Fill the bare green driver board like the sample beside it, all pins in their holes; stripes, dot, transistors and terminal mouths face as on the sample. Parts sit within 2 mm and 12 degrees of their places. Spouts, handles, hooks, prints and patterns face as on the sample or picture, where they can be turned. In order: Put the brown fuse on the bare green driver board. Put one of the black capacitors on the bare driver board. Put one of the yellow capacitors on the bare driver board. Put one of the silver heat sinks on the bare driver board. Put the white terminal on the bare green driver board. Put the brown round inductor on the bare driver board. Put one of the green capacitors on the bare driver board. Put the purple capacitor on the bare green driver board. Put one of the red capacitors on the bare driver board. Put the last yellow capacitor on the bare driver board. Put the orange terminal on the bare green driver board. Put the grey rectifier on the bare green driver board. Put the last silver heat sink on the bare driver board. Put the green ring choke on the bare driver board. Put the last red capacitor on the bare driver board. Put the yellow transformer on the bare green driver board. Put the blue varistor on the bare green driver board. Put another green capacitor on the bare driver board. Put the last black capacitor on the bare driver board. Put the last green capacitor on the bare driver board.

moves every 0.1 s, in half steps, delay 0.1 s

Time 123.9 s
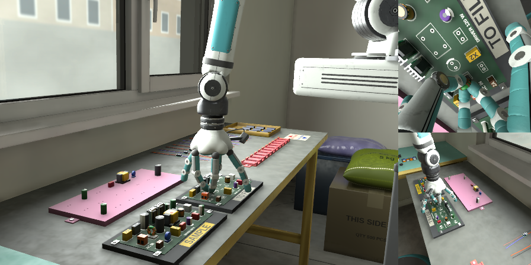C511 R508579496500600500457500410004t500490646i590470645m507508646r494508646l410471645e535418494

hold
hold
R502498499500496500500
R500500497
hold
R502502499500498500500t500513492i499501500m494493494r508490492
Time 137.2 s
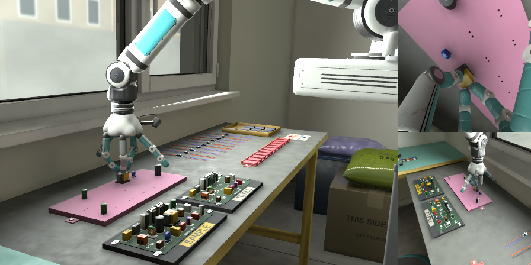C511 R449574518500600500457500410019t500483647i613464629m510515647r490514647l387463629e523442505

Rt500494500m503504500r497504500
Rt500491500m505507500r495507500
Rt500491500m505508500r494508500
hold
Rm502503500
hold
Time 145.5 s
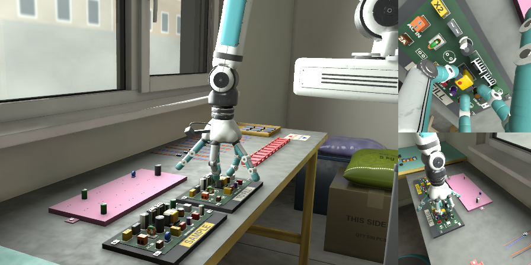C511 R514574513500600500537500593040t500472647i610464632m516523646r484523647l389464631e541413506

R411490528500430500500
R393496531498416501500
R386498532498410501500
R387498533501408502500
R387498533501408502500
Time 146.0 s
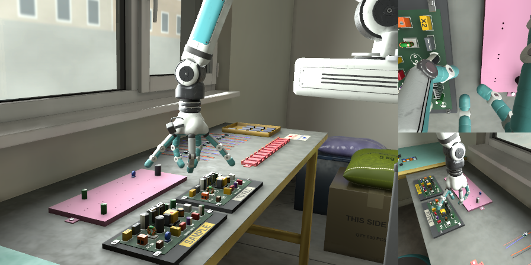C511 R488572520501600500468501595040t500472647i613464629m517523646r484523647l388463629e534421508

R387498533501410502500
R389502532500412503500
R399506529498420501500
R424512522500438500500
R451514515501458502500
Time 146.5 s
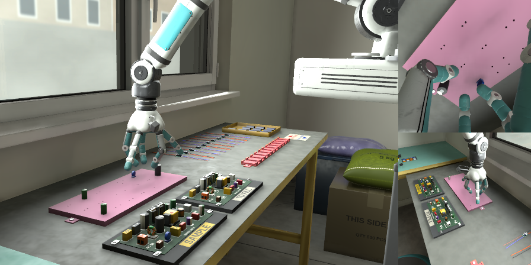C511 R459574528501600499411501545040t500472647i613464629m517523646r484523647l388463629e526438511

R478512507500480503500
R494506502500494503500
R501502502
R503500500501500502500
hold
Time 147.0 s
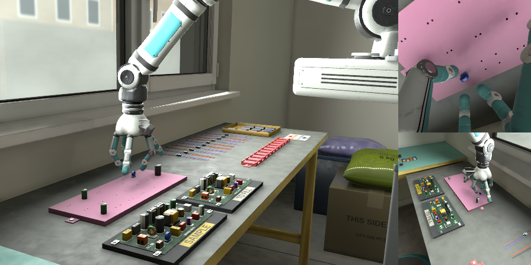C511 R454576530500600500405500532040t500472647i613464629m517523646r483523647l388463629e524442511

hold
R502506499
R503518498
R503522498
R503518500
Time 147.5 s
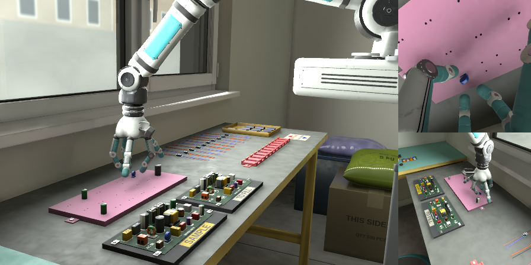C511 R454579529500600500405500532040t500472647i613464629m517523646r484523647l388463629e524444511

hold
hold
hold
R502498499
hold
hold
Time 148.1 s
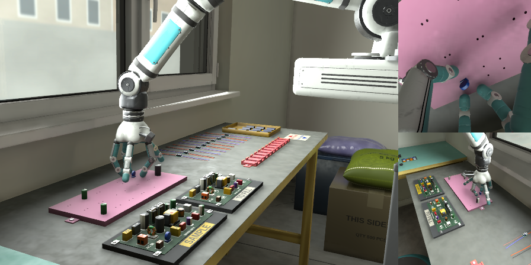C511 R454581529500600500405500532040t500472647i613464629m517523646r484523647l388463629e523445511

Rt500503500m498497500r502497500
Rt500505500m497496500r503496500
Rt500505500r503496500
Rt500505500m497496500r503496500
Rt500505500m497496500r503496500
Rt500505500m497496500r503496500
